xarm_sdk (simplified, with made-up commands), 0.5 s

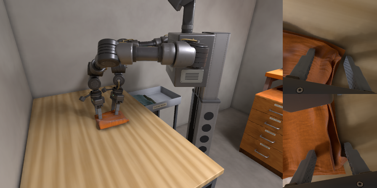R 483 90 819, 17 19 -97, 51 -86 -8, 52. L 574 138 818, -4 6 -100, 49 -87 -8, 55. Base. Camera 301 980 1320, 1 -92 -39, -100 -1 0
right.set_servo_cartesian([483.5, 89.6, 819.5, -175.5, -13.8, 29.9])
right.set_gripper_position(406)
left.set_servo_cartesian([573.7, 137.7, 818.2, -175.7, 0.2, 29.7])
left.set_gripper_position(423)
base.move(0.0, 0.0, 0.0)

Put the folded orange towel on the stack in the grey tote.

right.set_servo_cartesian([480.4, 95.0, 815.6, -174.9, -14.1, 30.1])
right.set_gripper_position(275)
left.set_servo_cartesian([570.5, 142.9, 816.6, -174.7, -0.4, 29.7])
left.set_gripper_position(276)
